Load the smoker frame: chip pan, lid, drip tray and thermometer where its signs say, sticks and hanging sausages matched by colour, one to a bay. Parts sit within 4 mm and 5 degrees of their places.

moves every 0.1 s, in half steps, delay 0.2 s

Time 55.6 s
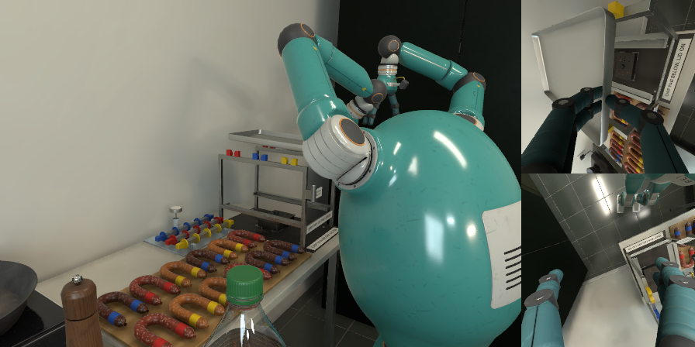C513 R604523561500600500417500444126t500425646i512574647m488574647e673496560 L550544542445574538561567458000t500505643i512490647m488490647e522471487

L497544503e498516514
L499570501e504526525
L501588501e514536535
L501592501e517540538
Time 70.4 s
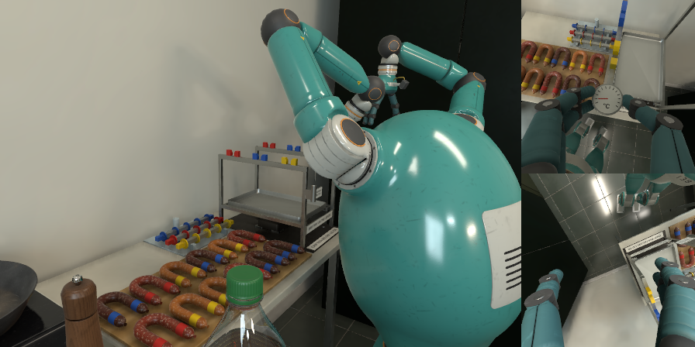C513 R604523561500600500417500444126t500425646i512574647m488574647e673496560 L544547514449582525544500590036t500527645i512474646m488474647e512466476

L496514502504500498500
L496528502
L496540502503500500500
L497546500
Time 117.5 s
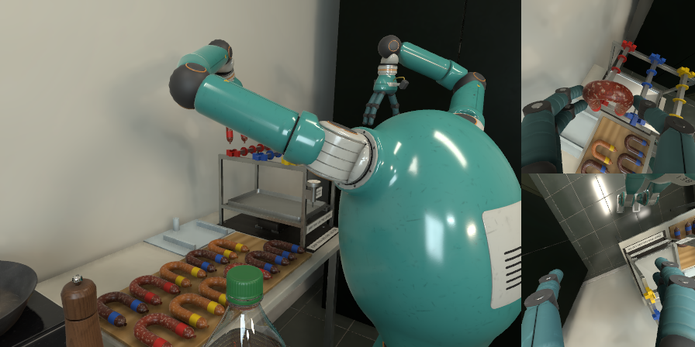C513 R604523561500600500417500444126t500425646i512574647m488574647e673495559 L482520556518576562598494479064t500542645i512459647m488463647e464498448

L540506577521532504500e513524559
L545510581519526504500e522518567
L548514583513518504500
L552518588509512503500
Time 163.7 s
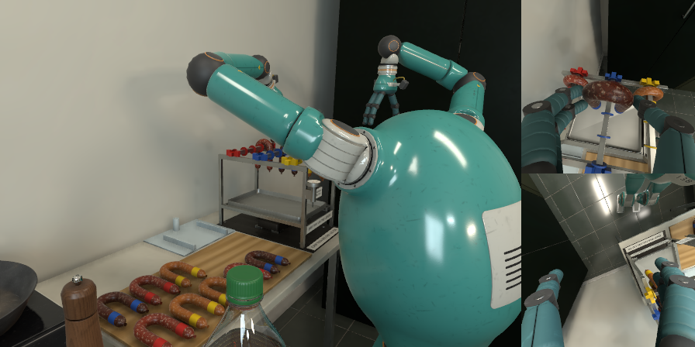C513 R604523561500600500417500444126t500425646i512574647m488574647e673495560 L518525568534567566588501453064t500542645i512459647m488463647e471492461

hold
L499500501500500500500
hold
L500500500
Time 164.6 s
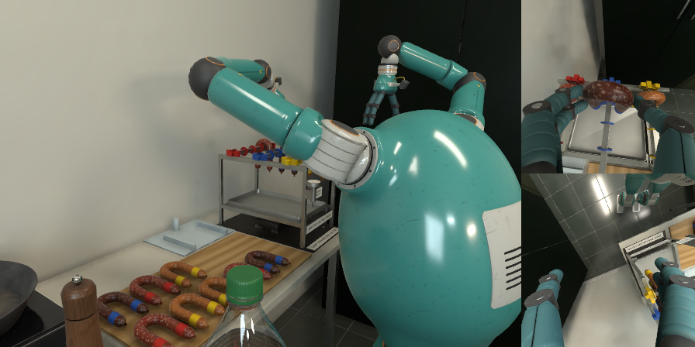C513 R604523561500600500417500444126t500425646i512574647m488574647e673495559 L520526570536566566586503450064t500542645i512459647m488463647e471494463

L503552497489492503500e509492508
L503570497493494502500
L500582500
L497578500
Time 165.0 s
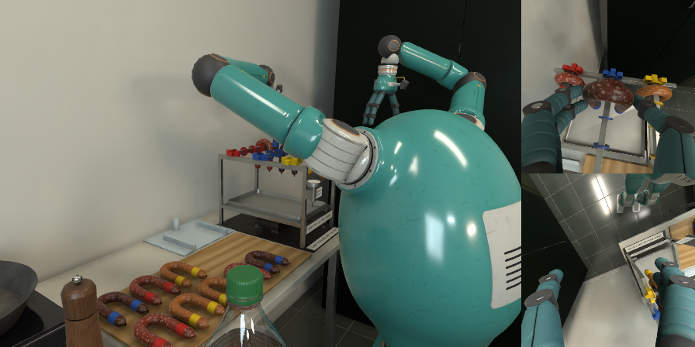C513 R604523561500600500417500444126t500425646i512574647m488574647e673495559 L520534570531571563589502454064t500542645i512459647m488463647e473492464

L500568500
L501552499
L500534500
L500520500
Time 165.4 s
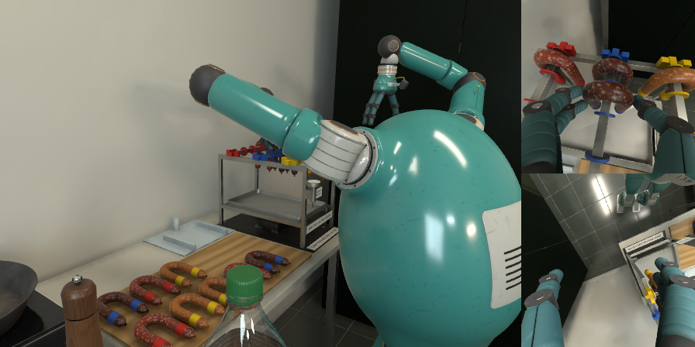C513 R604523561500600500417500444126t500425646i512574647m488574647e673495559 L520551570531571563589501455064t500542645i512459647m488463647e471498466

L500512500499500501500
hold
hold
hold
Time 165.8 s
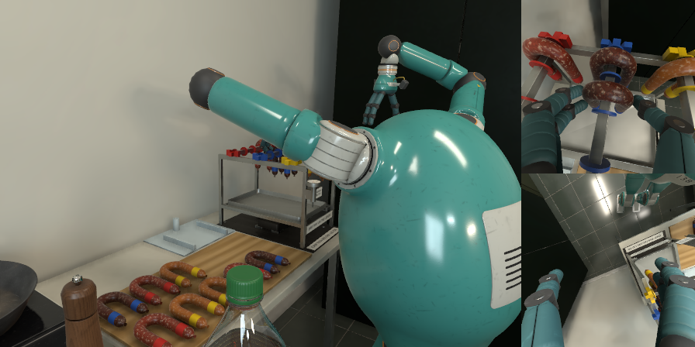C513 R604523561500600500417500444126t500425646i512574647m488574647e673495559 L520555570531571563589502455064t500542645i512459647m488463647e471500467

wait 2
L501498501
L501496501
L503498503
L501502501
hold
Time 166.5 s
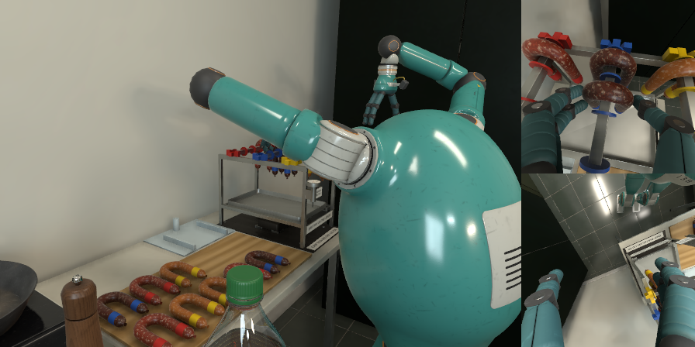C513 R604523561500600500417500444126t500425646i512574647m488574647e673495559 L520554570530572563589502455064t500542645i512459647m488463647e471499467

L500502500
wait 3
Lt500491499i500508499m500506499
Lt500501500i500501500m500501500
Lt500502500i500498500m500498500
Lt500503500i500497500m500497500
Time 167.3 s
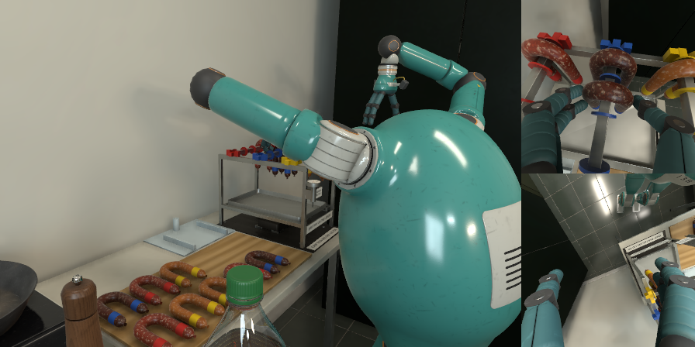C513 R604523561500600500417500444126t500425646i512574647m488574647e673495559 L521555570530572563589502455064t500542645i512459647m488463647e471500468

Lt500503500i500497500m500496500
Lt500506500i500494500m500490500
Li500494500
Lt500503500i500496500m500494500
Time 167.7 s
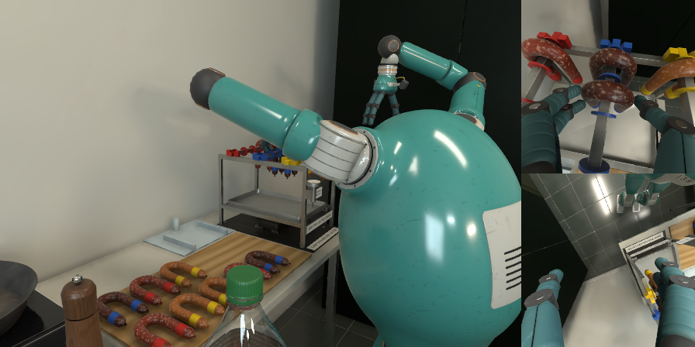C513 R604523561500600500417500444126t500425646i512574647m488574647e673495559 L521555570530572563589502455072t500546645i512455647m488459647e471500468

Li500500499
Li500501500
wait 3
L498492496
L495480490e500486489
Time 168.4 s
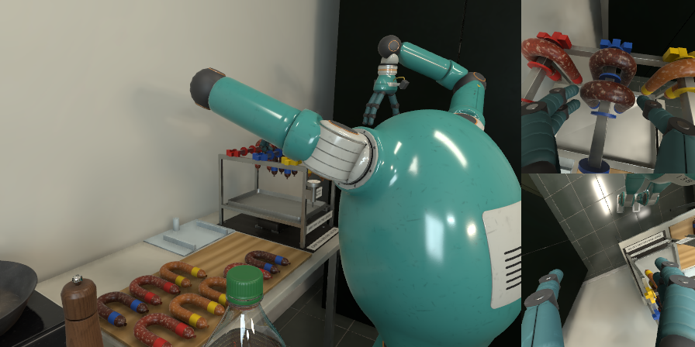C513 R604523561500600500417500444126t500425646i512574647m488574647e673495559 L521555570530572563589502455082t500550645i512451647m488451647e471500468

L489460479
L482446467
L467440450
L454448435
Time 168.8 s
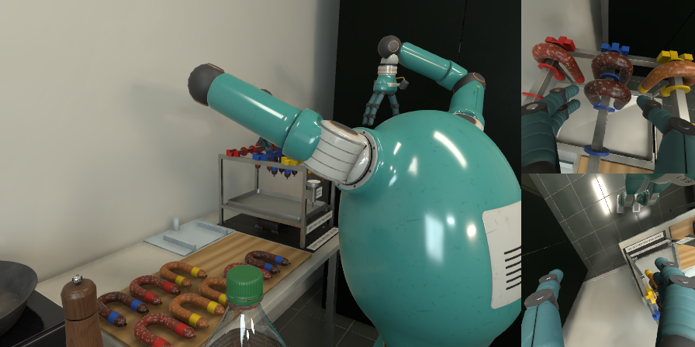C513 R604523561500600500417500444126t500425646i512574647m488574647e673496560 L519549567530572563589502455082t500550645i512451647m488451647e471497465

L444468422499500499500
L441488417496496499500e476504409
L450504428486488498500e488496431
L464512442476480494500e497492462
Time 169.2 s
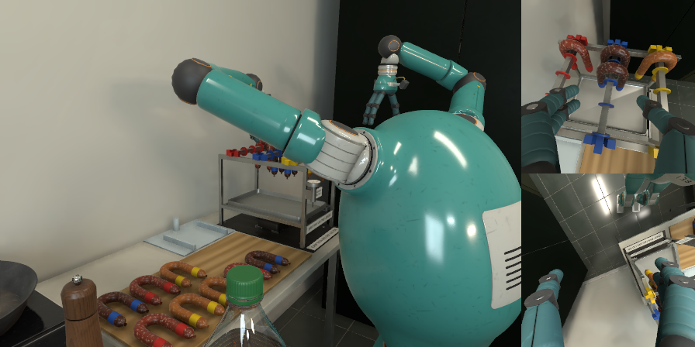C513 R604523561500600500417500444126t500425646i512574647m488574647e673496560 L509540552530572563590502455082t500550645i512451647m488451647e465496448

L475516454470476494500e502490483
L479524458470476494500e503492494
L482530461470476494500e503492497
Re496506504 L485532461470476494500e504492498
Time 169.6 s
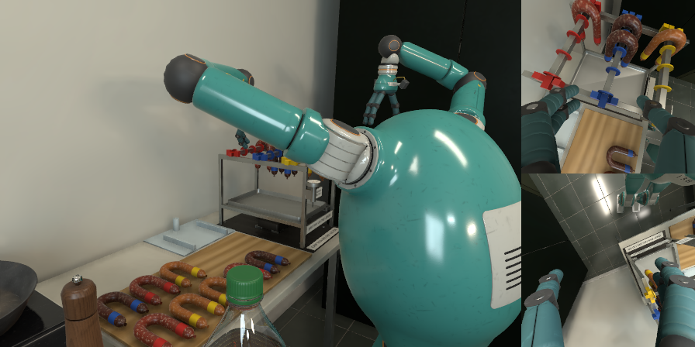C513 R604523561500600500417500444126t500425646i512574647m488574647e673495559 L501542539524581553595492470082t500550645i512451647m488451647e464495437

L489534462470476494500
L492540462469476495500
L493536463472476495500
L496546463472476495500
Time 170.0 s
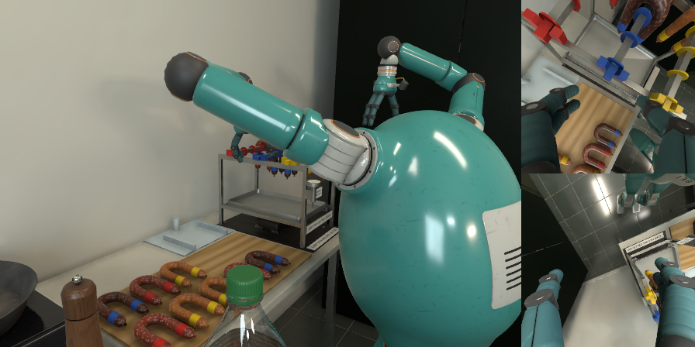C513 R604524561500600500417500444126t500425646i512574647m488574647e672496560 L498550531520590538598482490082t500550645i512451647m488451647e465494437

L498548465472476495500
L498548465470476494500
L500548465470476494500
L500550465472476495500
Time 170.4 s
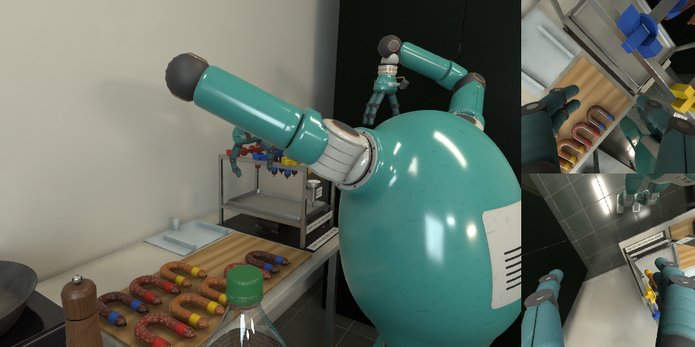C513 R604523561500600500417500444126t500425646i512574647m488574647e673496560 L497560522519596521597479513082t500550645i512451647m488451647e465494439

L500552465472476495500e501504520
L502552466470476494500
L502552466470476494500
L500552467472476495500
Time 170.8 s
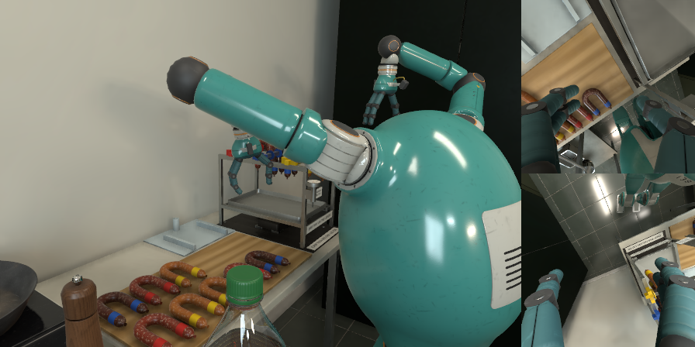C513 R604523561500600500417500444126t500425646i512574647m488574647e672496560 L497571514521598503591480535082t500550645i512451647m488451647e464495442

L502554466472476495500
L505554466470476494500
L502554466470476494500
L502556466473476494500e498522523
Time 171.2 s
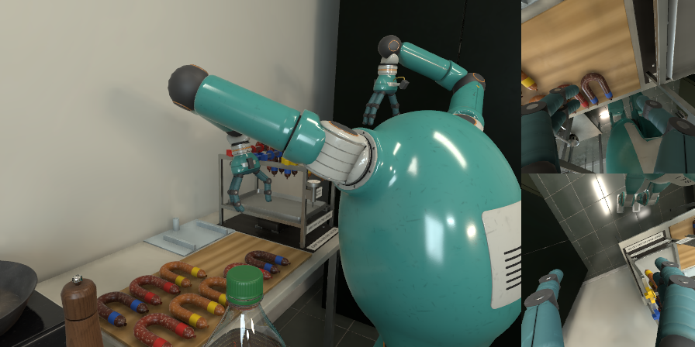C513 R604523561500600500417500444126t500425646i512574647m488574647e672496560 L498583506526595485583486555082t500550645i512451647m488451647e464499447

L503556465472476495500
L503554467472478495500
L503554467473478494500
L502550469474478495500
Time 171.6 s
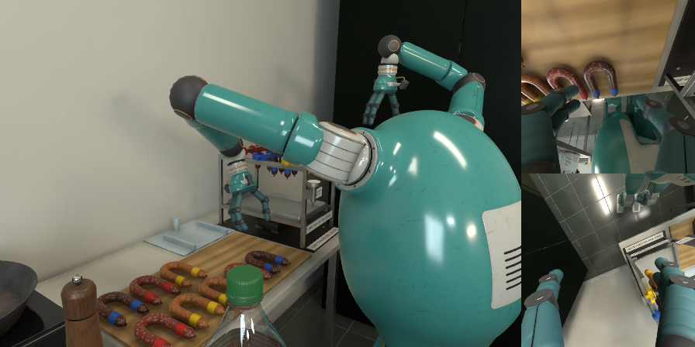C513 R604523561500600500417500444126t500425646i512574647m488574647e673496560 L499594498534589470571496571082t500550645i512451647m488451647e463504452

L501538476481484496500
L501524484489490498500
L501510493494494500500
hold
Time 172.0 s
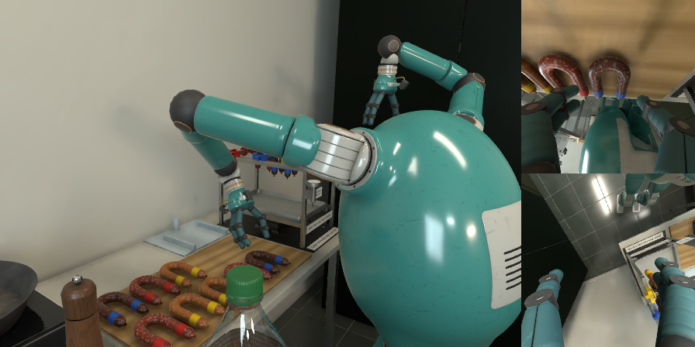C513 R604523561500600500417500444126t500425646i512574647m488574647e673496560 L500604492542582461560506579082t500550645i512451647m488451647e462512456

hold
hold
hold
L500510500
L503520500
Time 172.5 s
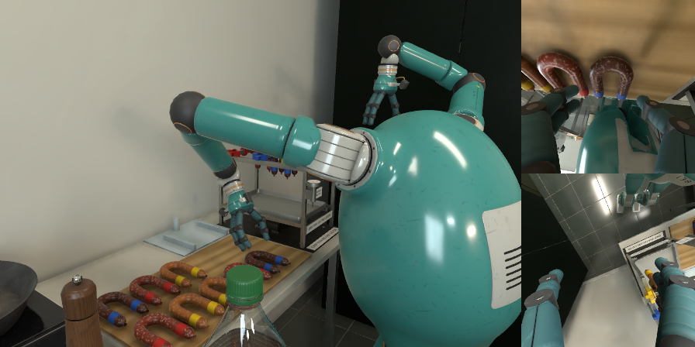C513 R604523561500600500417500444126t500425646i512574647m488574647e673496560 L500604492543581461559508580082t500550645i512451647m488451647e462512456

L504532498499500499500
L507540498
L504540498e503518517
L501534499
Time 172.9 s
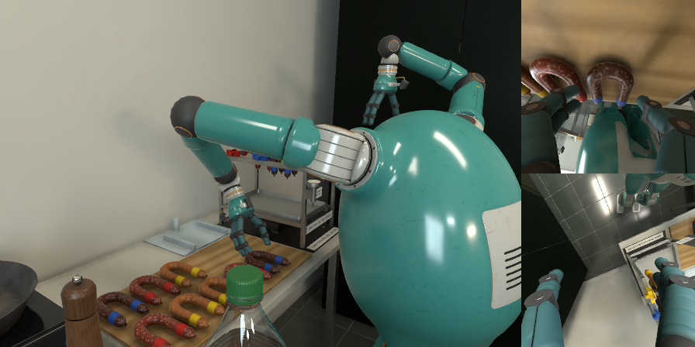C513 R604523561500600500417500444126t500425646i512574647m488574647e673496560 L501610491543581460559508580082t500550645i512451647m488451647e462515457

L503524500
L501516499
L500506500
hold
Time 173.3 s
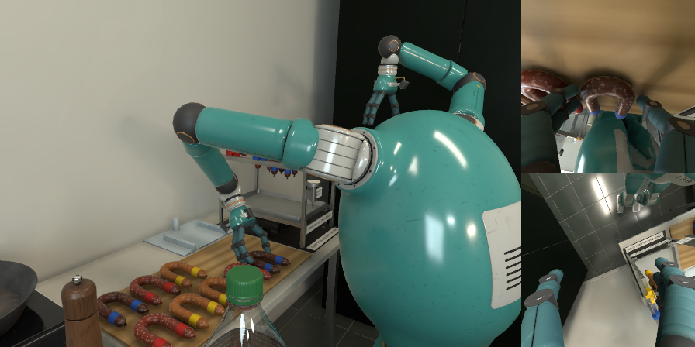C513 R604523561500600500417500444126t500425646i512574647m488574647e673496560 L501616491544581460559508580082t500550645i512451647m488451647e462519460

hold
hold
Lt500500501
hold
hold
Lt500496500i500505500m500505500
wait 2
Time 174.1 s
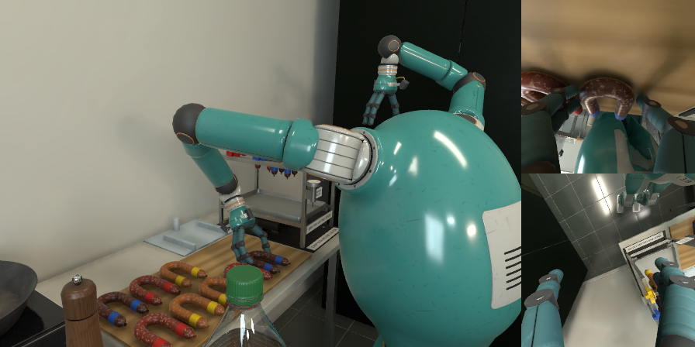C513 R604523561500600500417500444126t500425646i512574647m488574647e673496560 L501616491544581461559507580081t500549646i512451647m488452647e462519460

Lt500496500i500505500m500505500
Li500505500m500505500
Lt500501500i500500499m500500499
Lt500494500i500504500m500504500
Lt500486499i500509499m500509499
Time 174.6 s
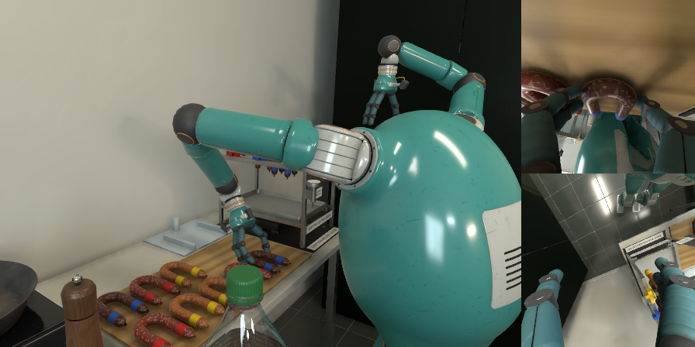C513 R604523561500600500417500444126t500425646i512574647m488574647e673496560 L501616491544581461559507580074t500548646i512457647m488457647e462519460

Lt500480498i500513499m500513499
Li500513499
L499498499502500504500t500480498i500516499m500515499
L497494500504500507500i500517498m500515498
L494488503509500514500t500481497
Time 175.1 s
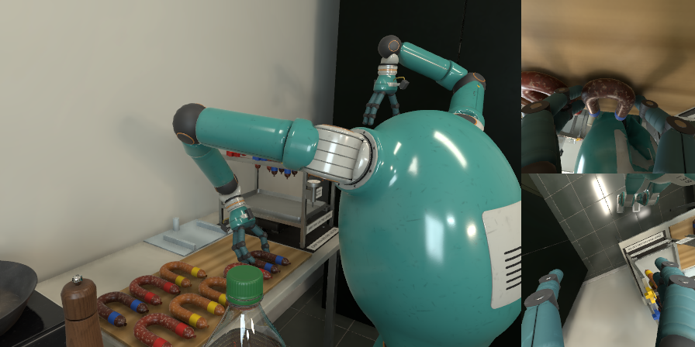C513 R604523561500600500417500444126t500425646i512574647m488574647e673496560 L501616491543581461559508581069t500544645i512458646m488459646e462519460

L492480506515500522500
L488474510521500528500
L483474512521500531500
L481474515521500531500
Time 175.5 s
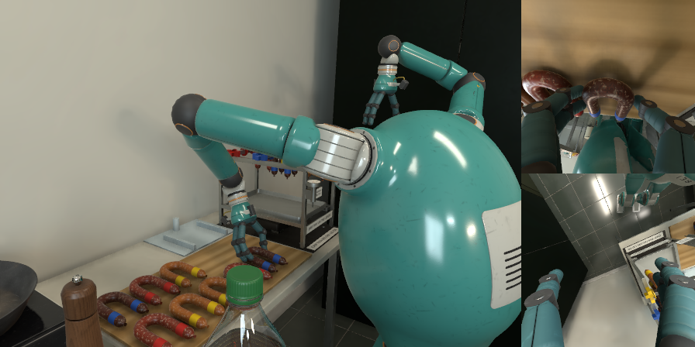C513 R604523561500600500417500444126t500425646i512574647m488574647e673496560 L500613492532589468558508581066t500543645i512459647m488461646e462514458

L476474516521500531500e507466484
L474474519522500532500e504474481
L469476521522500532500
L467464526518500525500
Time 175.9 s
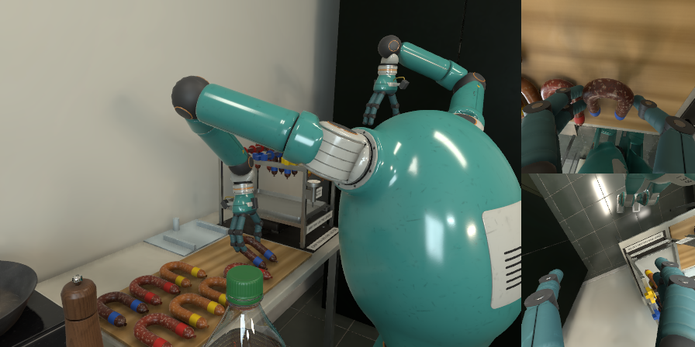C513 R604523561500600500417500444126t500425646i512574647m488574647e673496560 L494608496510598483556509583066t500543645i512459647m488461646e464504454

L464440535509500514500
L467418541
L477406539
L490400537e517462494
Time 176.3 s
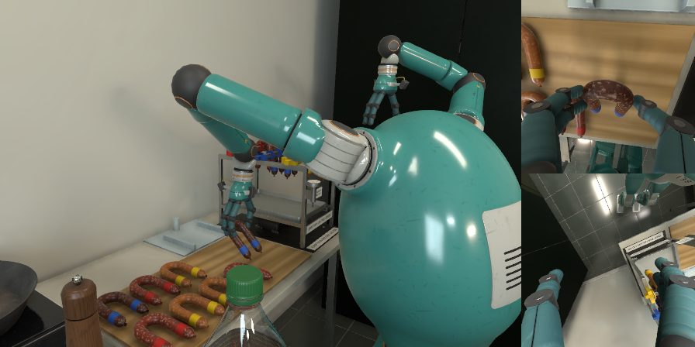C513 R604523561500600500417500444126t500425646i512574647m488574647e673496560 L486598503495600493554508584065t500543645i512459647m488462646e465498450

L500396538e520460499
L507400534504506501500e518466495
L512412525509516503500e512472484
L515420519514526502500e509476476
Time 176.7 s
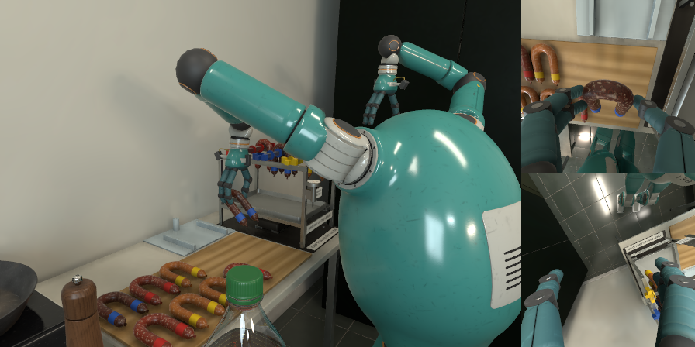C513 R604523561500600500417500444126t500425646i512574647m488574647e673496560 L484576511495600494555508583065t500543645i512459647m488462646e468491448

L516422518517532502500e509476470
L519426518519532504500
L520432516519532504500
L520430516519532504500
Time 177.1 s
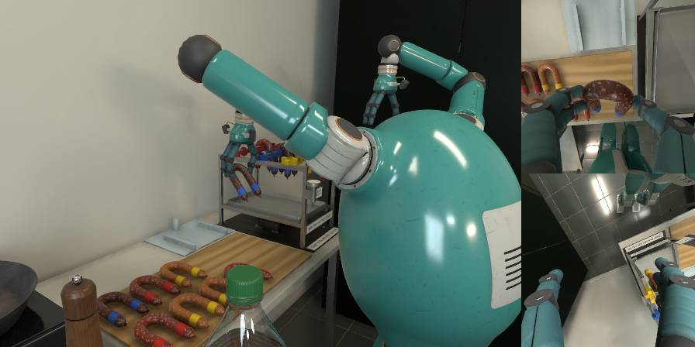C513 R604523561500600500417500444126t500425646i512574647m488574647e673496560 L488559516493600506570501571065t500543645i512459647m488462646e470485443

L520432516519532504500
L522436518519532504500
L523438519519532504500
L525442521517532502500
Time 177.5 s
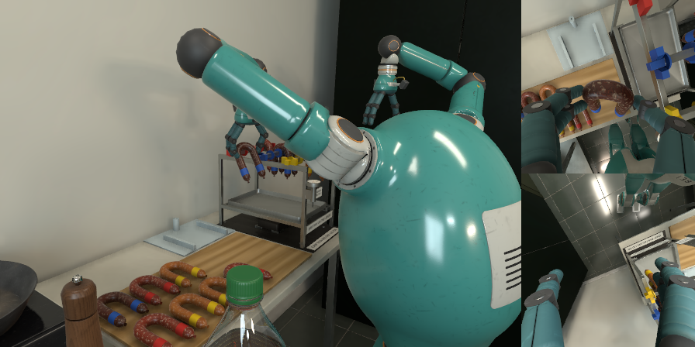C513 R604523561500600500417500444126t500425646i512574647m488574647e673496560 L492544520493597523585494552065t500543645i512459647m488462646e471482437

L523444522518534501500e505492489
L522450526520534502500
L522454529519532504500
L521462533519532504500
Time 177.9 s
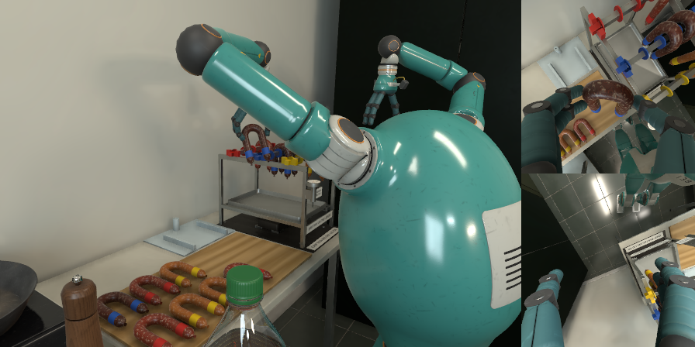C513 R604523561500600500417500444126t500425646i512574647m488574647e673496560 L497531525498593537596491527065t500543645i512459647m488462646e472481434

L520468540519532504500
L520476543519532504500
L521482547520532502500
L523490549520534502500
